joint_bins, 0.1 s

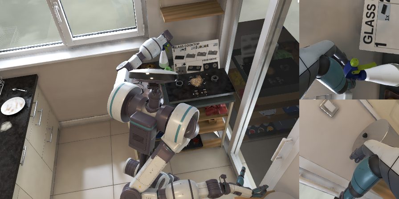R joints -40 -21 67 143 46 -17 89, 83 -616 250, 95 -27 -17, -29 -95 -12, 119, tips 21 -14 152, 30 130 154, 6 130 155. L joints 81 35 -49 68 19 -76 9, 951 442 249, 1 58 -82, -100 2 0, 20, tips 22 -37 153, 30 -77 154, 6 -77 155. Torso joints 513. Base. Camera -701 -526 1660, 54 39 -74, 51 -86 -8

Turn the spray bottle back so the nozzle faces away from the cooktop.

128 128 128 128 128 128 128 255 128 128 128 128 128 128 128 128 128 126 132 129 132 137 136 116 11 128 128 128 128 128 128 128 128 128 128 128 128 128
